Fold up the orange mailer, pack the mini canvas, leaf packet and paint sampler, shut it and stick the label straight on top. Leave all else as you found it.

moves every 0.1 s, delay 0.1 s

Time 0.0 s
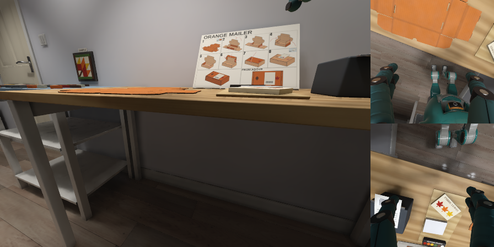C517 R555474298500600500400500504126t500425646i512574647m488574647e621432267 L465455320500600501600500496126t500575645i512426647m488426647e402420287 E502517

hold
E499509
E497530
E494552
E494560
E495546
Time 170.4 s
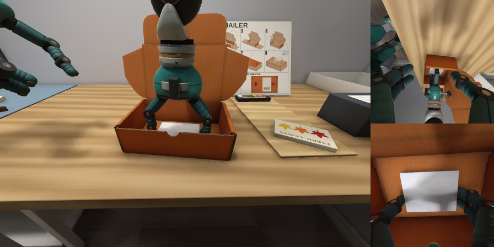C532 R498546309501600500599499488097t500439645i512554646m488553646e555441293 L444511307557582498503500600072t500545646i512456647m488456646e367455247 E500532

Rt500496500i500505500m500505500
Rt500491500i500514500m500514500
Rt500485499i500524499m500525499
Ri500528495m500528495
Rt500494499i500517496m500521494
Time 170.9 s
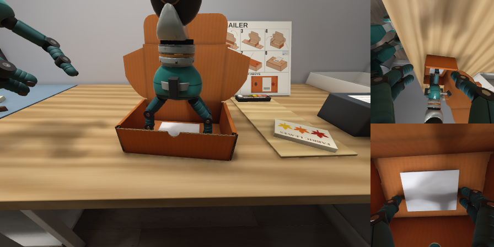C532 R498546309501600500599499488122t500428645i512568646m488567646e554441293 L444511307557582498503500600072t500545646i512456647m488456646e367455247 E500532

Rt500497499i500507497m500512495
Ri500497501m500497501
Rt500499499i500494502m500491503
hold
Rm500496501
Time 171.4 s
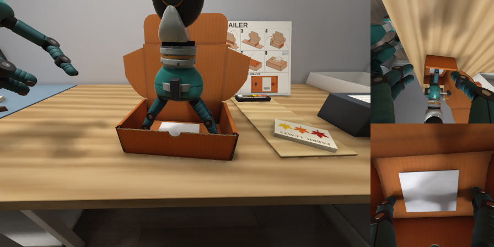C532 R498547309500600500599500488126t500420643i512581644m488582643e555441293 L444511307557582498503500600072t500545646i512456647m488456646e367455247 E500532

hold
R500496499
R499478494e502481495
R498457489
R498447487
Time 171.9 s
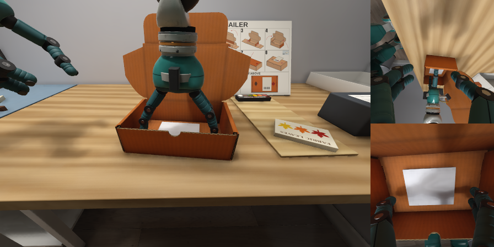C532 R498540308500600500599500488126t500421643i512578644m488578644e555437292 L444511307557582498503500600072t500545646i512456647m488456646e367455247 E500532

R503449487
R522462487500501500500
R542477487500503500500e540476484
R556490487499504500500e547483483
R562498488499505500500
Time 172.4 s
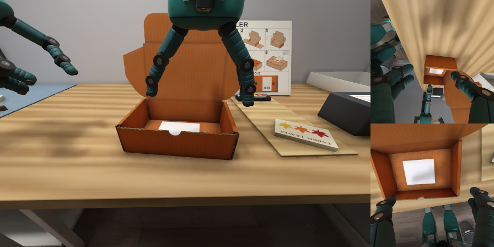C532 R510519301500600501599500485126t500421643i512578644m488578644e569420284 L444511307557582498503500600072t500545646i512456647m488456646e367455247 E500532

R564501489500505500500
R564504491500505499500
R561507497499508499500
R558511505499510499500
R553516515500512499500e540521482
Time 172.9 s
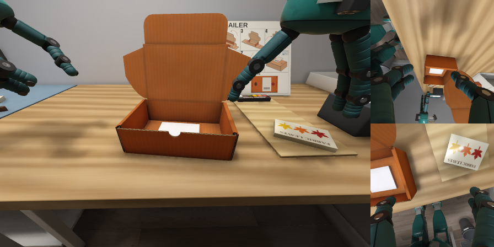C532 R544521296499600500596501473126t500421643i512578644m488578644e599420272 L444511307557582498503500600072t500545646i512456647m488456646e367455247 E500532

R548519522500514499500e533528488
R545521527500516500500
R540520526500515500500
R524513516500509499500
hold
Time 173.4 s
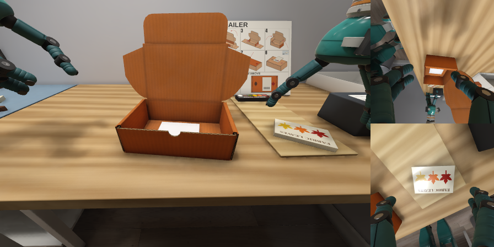C532 R569531308499600499586500449126t500421643i512578644m488578644e615431265 L444511307557582498502500600072t500545646i512456647m488456646e367455247 E500532

hold
hold
R500500500
hold
R500499501
hold
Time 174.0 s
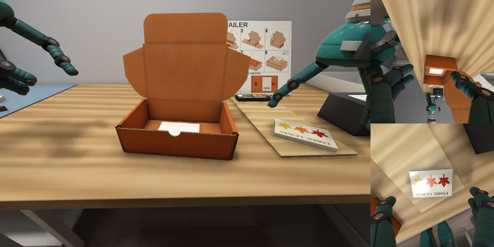C532 R569532308500600500586500448126t500421643i512578644m488578644e615432265 L444511307557582498503500600072t500545646i512456647m488456646e367455247 E500532

hold
hold
R500513500t500503502i500494502m500496502
R500525501
R500528501t500504502i500496502m500496502
R500524501t500504501i500496501m500497501
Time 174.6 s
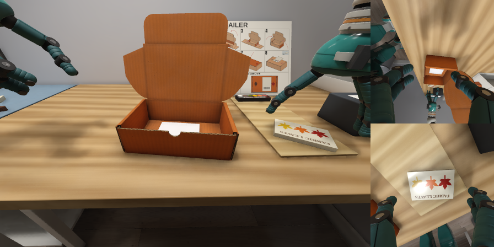C532 R569537309500600500586499448126t500422644i512574646m488576645e614434267 L444511307557582498503500600072t500545646i512456647m488456646e367455247 E500532

R500519500t500504501m500495501e500514506
R500514500t500503500e501513504
R500507500t500502501m500499501e502507501
R500503501t500506502i500495502m500495502
Rt500511503i500490503m500491503
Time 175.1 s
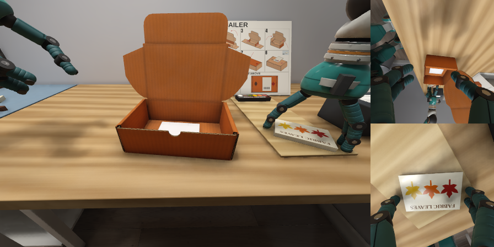C532 R569545309501600500586499448126t500428646i512571646m488572646e614440270 L444511307557582498503500600072t500545646i512456647m488456646e367455247 E500532

R501502500t500511503i500489503m500489503
hold
R500502500t500507502
R500500500t500506501
hold
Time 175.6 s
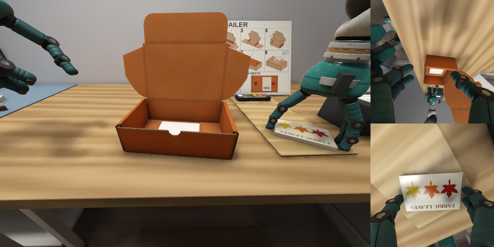C532 R569545309501600500586499448114t500435648i512566648m488568648e614440271 L444511307557582498503500600072t500545646i512456647m488456646e367455247 E500532

Rt500504500i500494501m500494501
Rt500504500
Ri500494501m500494501
Rt500504500i500493500m500493500
Rt500504500
Rt500505500i500493500
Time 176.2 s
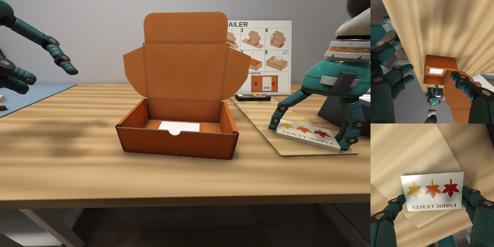C532 R569544309501600499586499448107t500440648i512563648m488564648e614440270 L444511307557582498503500600072t500545646i512456647m488456646e367455247 E500532

Rt500507500i500492501m500493501
Rm500492501
Rt500507500i500492501
R500498500t500507500i500491501
R500488500t500508501m500492501
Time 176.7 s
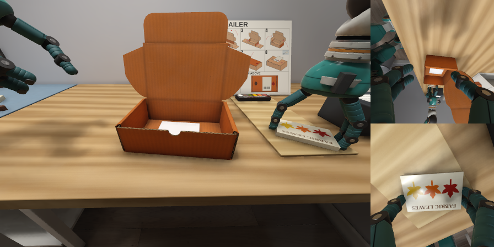C532 R569545309501600499586499448105t500440647i512562647m488562647e614440270 L444511307557582498503500600072t500545646i512456647m488456646e367455247 E500532

R499475500t500509501
R496464497501498501500
R490459493500496500500
R476463483500491500500e495480494
R460472474500486500500
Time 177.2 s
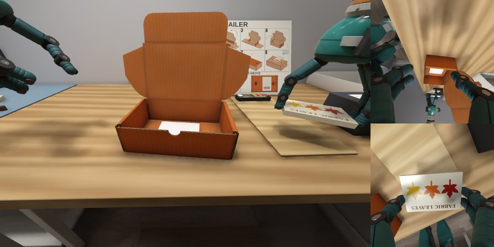C532 R566528307500600500588500452104t500439646i512561647m488561647e617434265 L444511307557582498503500600072t500545646i512456647m488456646e367455247 E500532

R451481473499484500500
R447487478499485500500
R445491489500488500500e461490527
R444495499500491500500e454491529
R445499507499494500500e452498529
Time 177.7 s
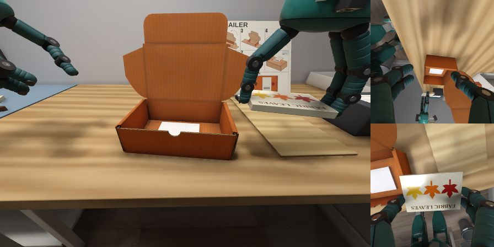C532 R538520297501600500597500477104t500439646i512561647m488561647e603426273 L444511307557582498503500600072t500545646i512456647m488456646e367455247 E500532

R446500511499495501500e452502526
R447501513500496501500
R447501513500496501500
R447501513500496500500
R451501512501497500500
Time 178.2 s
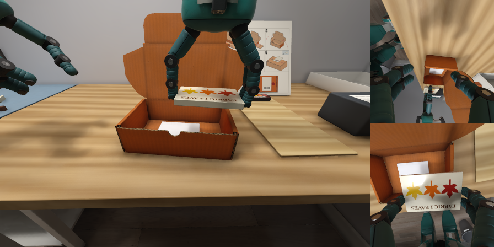C532 R508520303500600499599500486104t500439646i512561647m488561647e577427286 L444511307557582498503500600072t500545646i512456647m488456646e367455247 E500532

R470501507501498501500
R491500503
hold
R501500500
hold
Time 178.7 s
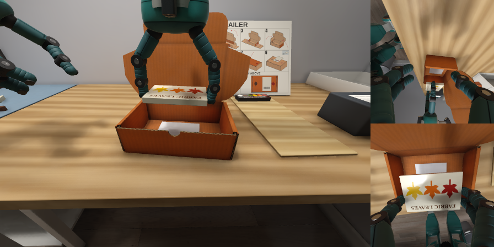C532 R498520306500600500599500488104t500439646i512561647m488561647e564430290 L444511307557582498503500600072t500545646i512456647m488456646e367455247 E500532

hold
R503517508
R505535514500499500500e494521508
R503544509e492523508
R501542503
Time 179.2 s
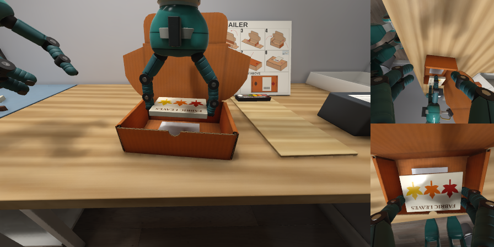C532 R499530309500600500599500489104t500439646i512561647m488561647e564435291 L444511307557582498502500600072t500545646i512456647m488456646e367455247 E500532

R500532500
R500521500t500511501
R500510500
hold
R500500500
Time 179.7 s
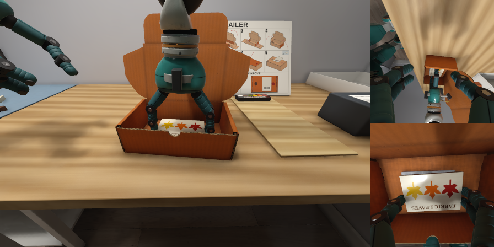C532 R499543309500600500599500489104t500440646i512561647m488561647e561444294 L444511307557582498503500600072t500545646i512456647m488456646e367455247 E500532

hold
Rt500507501i500494501m500495501
Rt500502500i500498500m500498500
Rt500499500i500501500m500501500
Rt500498500i500502500m500502500
Rt500497500i500503500m500503500
Rt500496500i500504500m500504500
Rt500492501i500509500m500509500
Rt500492500m500507500
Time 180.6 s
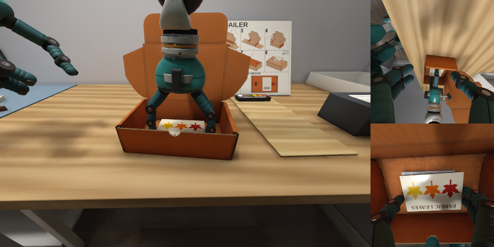C532 R499543309500600500599500489115t500435646i512566647m488567647e561444294 L444511307557582498503500600072t500545646i512456647m488456646e367455247 E500532

Rt500493499
Rm500501500
hold
hold
R500497499
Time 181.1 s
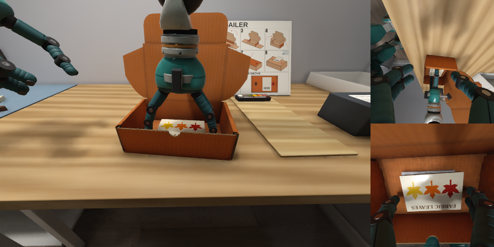C532 R499543309500600500599500489126t500426645i512573647m488573647e561444294 L444511307557582498503500600072t500545646i512456647m488456646e367455247 E500532

R499478494
R499457489
R500448485
R507451485
R528468487e532474486
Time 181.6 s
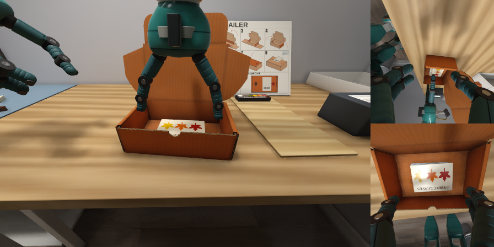C532 R499525305500600501599500489126t500426645i512573647m488573647e564434291 L444511307557582498503500600072t500545646i512456647m488456646e367455247 E500532

R550486489499499500500e546482484
R562497490499498500500e556492482
R565500491
R564501491500499499500
R564501493500499499500
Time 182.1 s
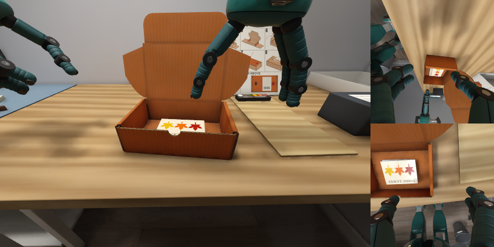C532 R528519299499600500600501491126t500426645i512573647m488573647e590426281 L444511307557582498502500600072t500545646i512456647m488456646e367455247 E500532

R563502501500498499500e550504466
R561504512500498499500e540507469
R551505529500498499500e526510481
R541507545500498499500e511512496
R529506557e496511511
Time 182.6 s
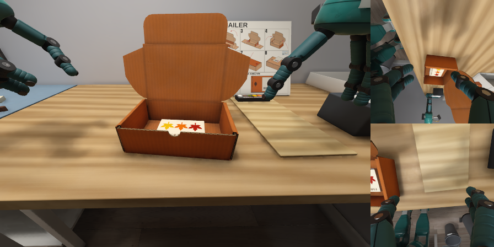C532 R560521306500600500600500494126t500426645i512573647m488573647e614430265 L444511307557582498502500600072t500545646i512456647m488456646e367455247 E500532

R520508561500498499500e484511523
R512507562
R507510559501499500500
R500510557501499500500
R495513554
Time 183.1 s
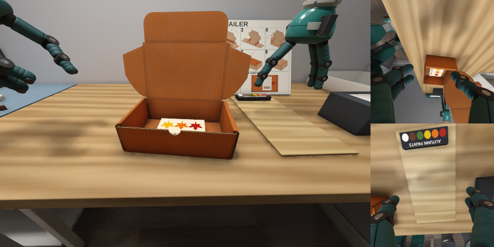C532 R568525338500600499600500497126t500426645i512573647m488573647e606437276 L444510307557582498502500600072t500545646i512456647m488456646e367455247 E500532

R492513550
R492512546
R493509532
R496504514
hold
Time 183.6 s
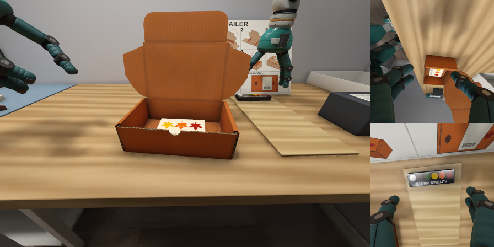C532 R565531360500600499600500497126t500426645i512573647m488573647e586452291 L444511307557582498503500600072t500545646i512456647m488456646e367455247 E500532

hold
R499502502t500499500i500501500
R499511512501497500500t500498499i500502499m500502499
R500520520500495500500
R500526515500496499500t500499500
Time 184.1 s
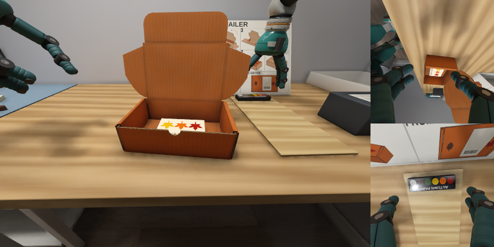C532 R565534364500600500600500500126t500425645i512574646m488574646e583455292 L444511307557582498502500600072t500545646i512456647m488456646e367455247 E500532

R499526507
R500520502
R501514500
R501507501
hold
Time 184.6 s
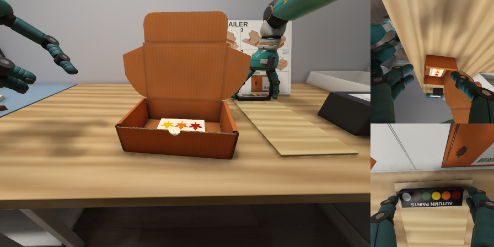C532 R565544367500600500600500503126t500424645i512575646m488575646e574467295 L444510307557582498503500600072t500545646i512456647m488456646e367455247 E500532

hold
hold
R500500500t500505501i500494501m500494501
R500500500t500506501i500493501m500493501
Rt500505500m500494500
Rt500504500i500495500m500495500
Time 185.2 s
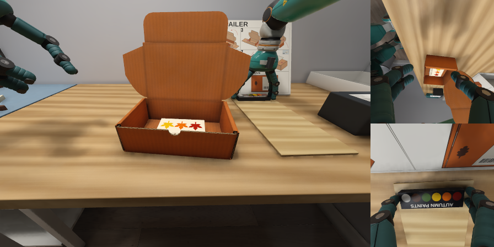C532 R565545367500600500600500503125t500428646i512570647m488570647e573468295 L444511307557582498502500600072t500545646i512456647m488456646e367455247 E500532

Ri500496500m500495500
Rt500503500i500496500m500495500
Rt500501500i500499500m500499500
Rt500505502i500497501m500497501
Rt500510503i500494502m500494502
Rt500511503i500493502m500492502
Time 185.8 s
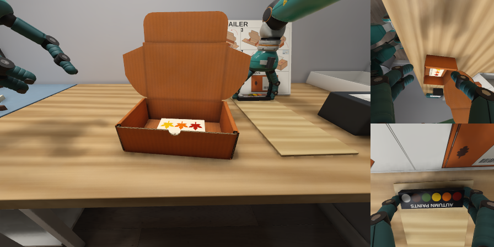C532 R565545367500600500600500503118t500431646i512566647m488565646e573468295 L444511307557582498503500600072t500545646i512456647m488456646e367455247 E500532

Rt500511502i500491502m500490502
hold
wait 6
R500487498
R501475494
R504470486e529464492
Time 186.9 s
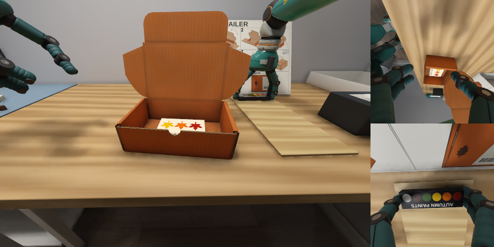C532 R565543367500600500600500503114t500433646i512565647m488564647e575466294 L444511307557582498503500600072t500545646i512456647m488456646e367455247 E500532

R505473477
R505474471500500501500
R504482461
R504485454
R502487447
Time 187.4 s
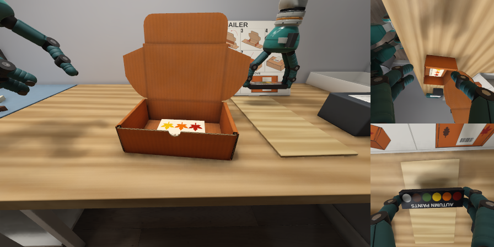C532 R568529353500600501600500503114t500433646i512565647m488564647e594447286 L444511307557582498503500600072t500545646i512456647m488456646e367455247 E500532

R498487440e534472468
R492489436499501500500e528474469
R486490435499503500500
R481492436498504501500
R476491439498504501500
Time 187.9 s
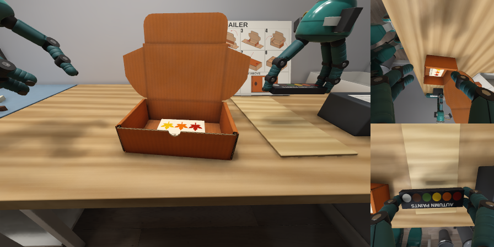C532 R566523321501600501600499500114t500433646i512565647m488564647e612433269 L444511307557582498503500600072t500545646i512456647m488456646e367455247 E500532

R467494448498504500500e497488496
R457495460499504500500e482486510
R448497478499503500500e468489524
R444499496e457493532
R443501506499501500500e452497533
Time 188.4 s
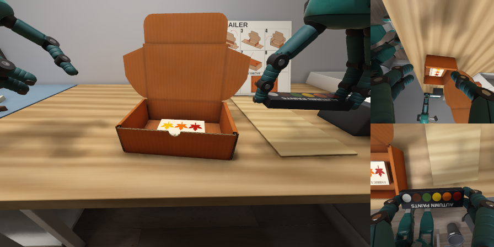C532 R546519297500600501600500492114t500433646i512565647m488564647e607427270 L444511307557582498503500600072t500545646i512456647m488456646e367455247 E500532

R444501510499501500500e450500530
R444502512499502501500e450504525
R444501512e451506521
R445502512e451507517
R446501512500501500500e449507513
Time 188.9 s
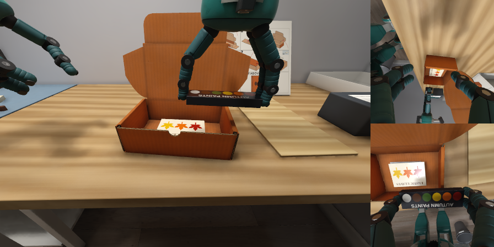C532 R514520302500600500599500490114t500433646i512565647m488564647e580427285 L444511307557582498503500600072t500545646i512456647m488456646e367455247 E500532

R462501508
R484501503
hold
hold
hold
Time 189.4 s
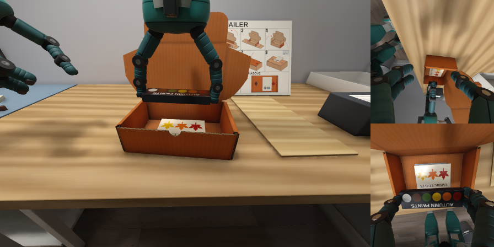C532 R498520306501600500599499489114t500433646i512565647m488564647e564430289 L444511307557582498503500600072t500545646i512456647m488456646e367455247 E500532

hold
R501515507
R502531513
R502539510
R500536504
